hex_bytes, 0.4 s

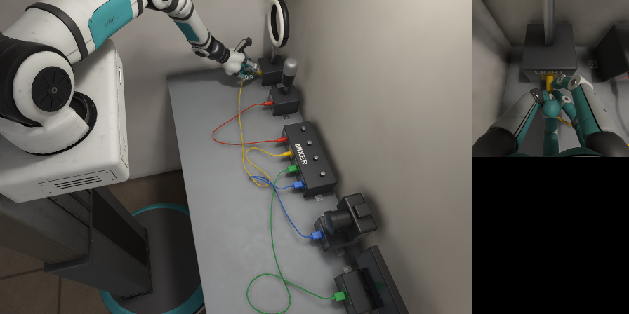R 65 886 909, 71 69 16, -41 59 -70, 17, tips 0 17 124, 18 -6 146, 3 11 147, 13 -17 91, -12 1 147. Base. Camera 936, 0 87 50, 100 0 0

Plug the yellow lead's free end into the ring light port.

8037F6804800800800E638008008008008008008057877D48008008008627BA7E5800800800
